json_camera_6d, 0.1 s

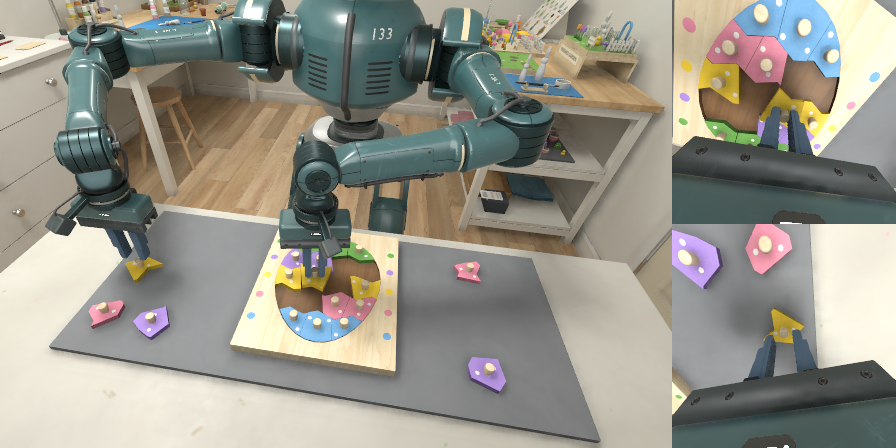R -371 50 649, -5 75 65, -99 -10 5, 24. L -38 80 629, -5 76 65, -100 1 -8, 12. Base. Camera 529, 4 -76 -65
{"right": {"position": [-0.371, 0.050, 0.649], "rotation": [-0.105, 0.648, -0.754, -0.993, -0.104, 0.049], "gripper": 0.024}, "left": {"position": [-0.038, 0.080, 0.629], "rotation": [0.063, 0.651, -0.756, -0.997, 0.007, -0.078], "gripper": 0.012}, "base": [0.000, 0.000, 0.000]}

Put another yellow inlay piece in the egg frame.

{"right": {"position": [-0.371, 0.056, 0.653], "rotation": [-0.105, 0.648, -0.754, -0.993, -0.104, 0.049], "gripper": 0.024}, "left": {"position": [-0.037, 0.082, 0.631], "rotation": [0.063, 0.651, -0.756, -0.997, 0.006, -0.078], "gripper": 0.000}, "base": [0.000, 0.000, 0.000]}
